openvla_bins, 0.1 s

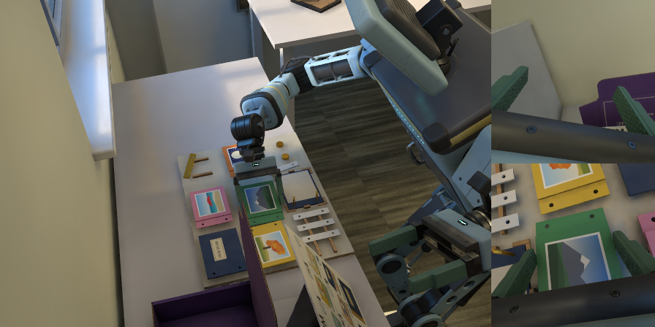R 44 108 1445, 18 98 2, -98 18 -10, 98. L 208 138 737, -94 32 -12, -20 -24 95, 110. Base. Camera 1855, -8 -74 -66

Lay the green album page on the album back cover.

127 121 122 128 128 128 211 128 128 128 128 128 128 255 128 128 128
